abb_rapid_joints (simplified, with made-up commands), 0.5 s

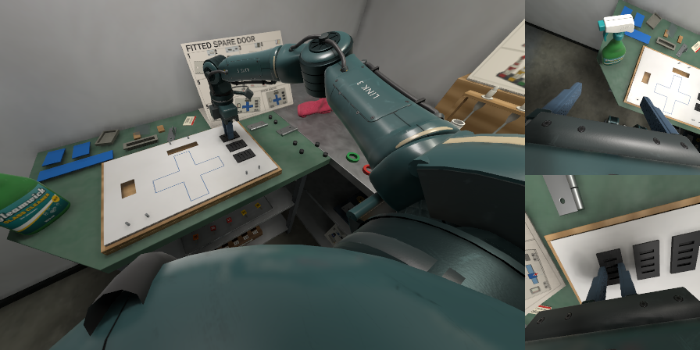R joints 98 21 -117 53 -69 77 -63, 611 -209 33, 0 0 -100, -100 1 0, 21. L joints 140 68 -99 120 -80 99 -122, 394 303 310, 46 7 -88, 14 -99 -1, 105. Torso joints 305. Base. Head -31 49. Camera 93 -39 418, 56 -34 -76, -52 -86 0
T_ROB_R: MoveAbsJ [98.3,21.5,-116.6,52.8,-69.1,76.5,-62.6], v10, fine, tool0;
T_ROB_R: g_MoveTo 20.8;
T_ROB_L: MoveAbsJ [139.7,68.0,-99.0,119.6,-79.6,99.1,-121.9], v10, fine, tool0;
T_ROB_L: g_MoveTo 104.8;
Set_torso [305.4];
Set_base [0.0,0.0,0.0];
Set_head [-31.1,49.5];

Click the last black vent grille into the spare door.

T_ROB_R: MoveAbsJ [102.8,21.5,-116.8,53.1,-67.0,80.7,-62.9], v100, fine, tool0;
T_ROB_L: MoveAbsJ [139.7,67.9,-99.0,119.5,-79.6,99.1,-121.9], v10, fine, tool0;
Set_base [0.1,0.0,0.0];
